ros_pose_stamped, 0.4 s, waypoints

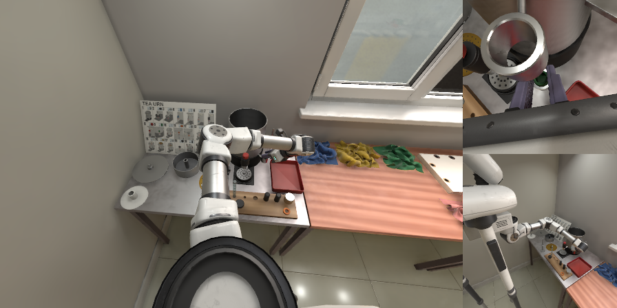R 782 -221 128, 50 45 -74, 67 -74 0, 21. Base. Camera 247 -6 745, 67 -5 -74, -8 -100 0
pose: {position: {x: 0.7817, y: -0.2214, z: 0.1282}, orientation: {x: -0.868, y: -0.337, z: -0.339, w: 0.130}}
gripper: {position: 0.0209}
base: {forward: 0.0000, left: 0.0000, turn_left: 0.000}

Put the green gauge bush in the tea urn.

pose: {position: {x: 0.7819, y: -0.2206, z: 0.1258}, orientation: {x: -0.871, y: -0.336, z: -0.334, w: 0.129}}
gripper: {position: 0.0308}
base: {forward: 0.0001, left: 0.0000, turn_left: 0.000}
